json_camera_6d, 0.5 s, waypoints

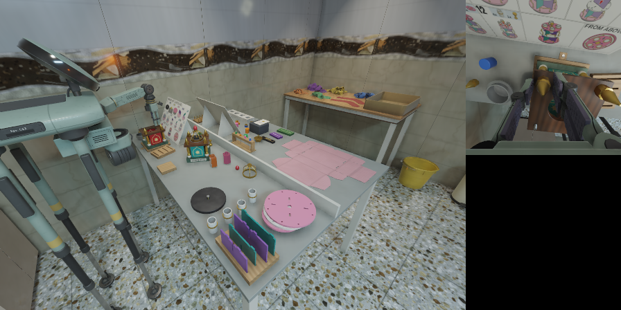R -584 -248 1473, 4 86 51, 72 33 -61, 34. Base. Camera 663, -4 -86 -51
{"arm": {"position": [-0.584, -0.248, 1.473], "rotation": [0.694, -0.391, 0.604, 0.718, 0.327, -0.614], "gripper": 0.034}, "base": [0.000, 0.000, 0.000]}

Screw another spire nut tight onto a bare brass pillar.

{"arm": {"position": [-0.584, -0.248, 1.474], "rotation": [-0.346, -0.467, 0.814, 0.937, -0.210, 0.278], "gripper": 0.034}, "base": [0.000, 0.000, 0.000]}
